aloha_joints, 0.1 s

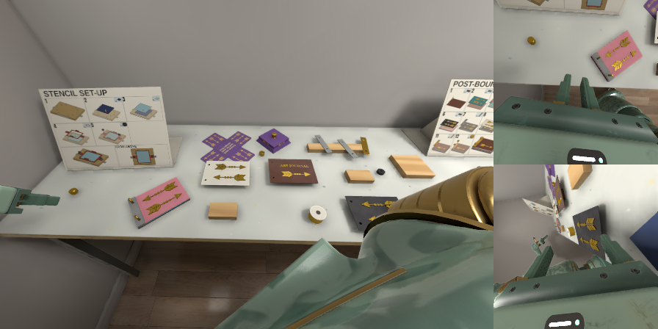R joints 109 123 -148 44 -56 131 -101, 51 -626 90, 70 62 -36, -22 -30 -93, 90. L joints 76 48 -66 93 -126 84 -28, 583 221 170, 34 -33 -88, -70 -71 0, 19. Torso joints 353. Base. Head -34 47. Camera 126 -45 538, 56 -38 -73, -57 -83 0
[1.324, 0.837, -1.147, 1.620, -2.198, 1.469, -0.489, 0.17, 1.911, 2.147, -2.575, 0.771, -0.972, 2.288, -1.757, 0.82, 0.353, 0.000, 0.000, 0.000, -0.600, 0.823]

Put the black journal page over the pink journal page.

[1.324, 0.837, -1.147, 1.620, -2.198, 1.469, -0.489, 0.17, 1.903, 2.153, -2.563, 0.794, -0.959, 2.252, -1.732, 0.82, 0.353, 0.000, 0.000, 0.000, -0.600, 0.823]
